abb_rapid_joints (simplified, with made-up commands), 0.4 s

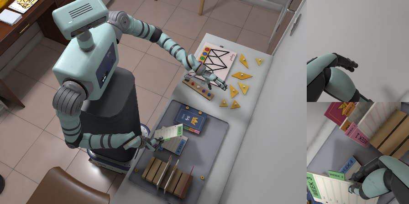R joints -9 13 -11 120 47 -74 131, 392 -139 132, 46 85 -27, 39 -46 -80, 0, tips 12 34 104, 21 43 106, 5 45 105. L joints 25 40 -29 97 11 -29 51, 593 199 227, 63 -20 -75, -72 22 -66, 81, tips 13 10 103, 18 -89 104, 3 -90 105. Torso joints 351. Base. Camera 547 -639 1438, -18 46 -87, 94 33 -2
T_ROB_R: MoveAbsJ [-9.2,12.8,-11.0,120.2,47.3,-74.4,131.2], v10, fine, tool0;
T_ROB_R: g_MoveTo 0.0;
T_ROB_R: Set_thumb [11.9,33.6,104.1];
T_ROB_R: Set_index [20.6,43.2,105.6];
T_ROB_R: Set_middle [5.5,45.0,104.6];
T_ROB_L: MoveAbsJ [25.5,39.6,-29.0,96.6,10.8,-29.0,50.9], v10, fine, tool0;
T_ROB_L: g_MoveTo 80.6;
T_ROB_L: Set_thumb [12.7,10.3,103.3];
T_ROB_L: Set_index [17.8,-89.0,104.3];
T_ROB_L: Set_middle [3.4,-89.5,105.2];
Set_torso [350.8];
Set_base [0.0,0.0,0.0];

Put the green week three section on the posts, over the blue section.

T_ROB_R: MoveAbsJ [-9.9,12.4,-13.1,116.2,47.1,-70.3,145.8], v80, fine, tool0;
T_ROB_R: Set_thumb [18.0,69.3,82.3];
T_ROB_R: Set_index [14.1,24.0,94.9];
T_ROB_R: Set_middle [3.4,29.2,94.6];
T_ROB_L: MoveAbsJ [25.4,39.6,-29.0,96.5,10.8,-28.9,50.9], v10, fine, tool0;
